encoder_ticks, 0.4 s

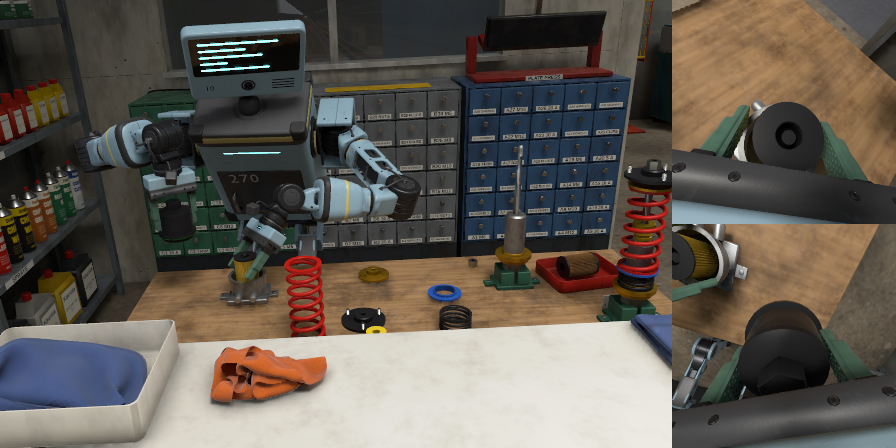R joints 132 23 -79 86 95 -104 -155, 558 -104 196, 0 -1 -100, 63 -77 1, 77. L joints 101 38 -69 111 -123 59 24, 584 54 81, 48 -52 -71, -73 -68 1, 74. Torso joints 270. Base. Camera 1809 441 683, -92 -12 -37, -10 99 -5
3551,2313,1147,3028,3132,861,281,77,3194,2477,1258,3310,644,2721,2324,74,270,0,0,2048

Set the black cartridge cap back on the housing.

3552,2313,1147,3028,3132,861,281,67,3227,2541,1302,3397,709,2774,2337,74,270,0,0,2048
